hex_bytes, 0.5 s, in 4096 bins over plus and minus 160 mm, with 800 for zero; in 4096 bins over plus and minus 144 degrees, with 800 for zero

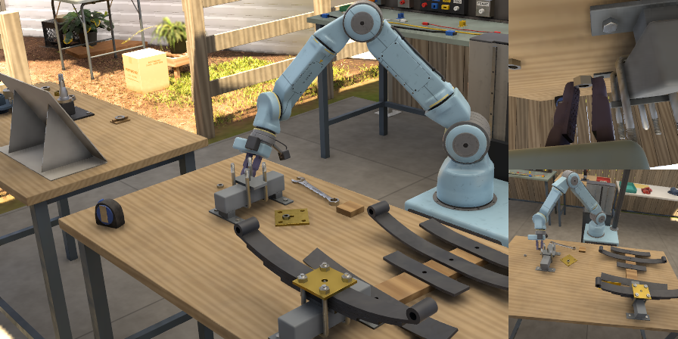R -63 765 1880, -38 82 -43, 75 1 -66, 16. Camera 824, -3 37 93, 100 7 0

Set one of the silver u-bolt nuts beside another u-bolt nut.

8787847DC7CA8007B5FFF
